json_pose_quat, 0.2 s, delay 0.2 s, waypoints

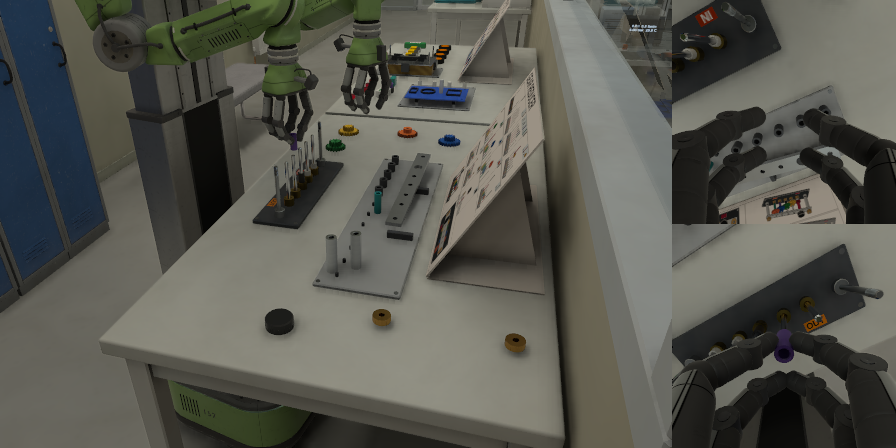R 261 -112 151, 1 0 -100, -28 -96 0, 7, tips 18 -11 146, 18 12 146, -18 7 146, -18 -4 146. L 350 84 171, 0 0 -100, 28 96 0, 29, tips 18 22 146, 18 -23 147, -18 -22 146, -18 22 146. Base. Camera 848 -1028 544, -41 77 -49, 89 45 -3
{"right": {"position": [0.261, -0.112, 0.151], "rotation": [0.002, 0.990, -0.141, 0.004], "gripper": 0.007, "thumb": [0.018, -0.011, 0.146], "index": [0.018, 0.012, 0.146], "middle": [-0.018, 0.007, 0.146], "ring": [-0.018, -0.004, 0.146]}, "left": {"position": [0.350, 0.084, 0.171], "rotation": [0.002, -0.141, -0.990, 0.000], "gripper": 0.029, "thumb": [0.018, 0.022, 0.146], "index": [0.018, -0.023, 0.147], "middle": [-0.018, -0.022, 0.146], "ring": [-0.018, 0.022, 0.146]}, "base": [0.000, 0.000, 0.000]}

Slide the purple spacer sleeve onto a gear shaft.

{"right": {"position": [0.251, -0.109, 0.147], "rotation": [0.000, 0.989, -0.145, -0.001], "gripper": 0.000, "thumb": [0.018, -0.008, 0.145], "index": [0.018, 0.008, 0.145], "middle": [-0.018, 0.001, 0.144], "ring": [-0.018, 0.002, 0.144]}, "left": {"rotation": [-0.001, -0.140, -0.990, -0.002], "thumb": [0.018, 0.023, 0.146], "index": [0.018, -0.022, 0.147], "middle": [-0.018, -0.023, 0.146]}, "base": [0.001, 0.000, 0.000]}
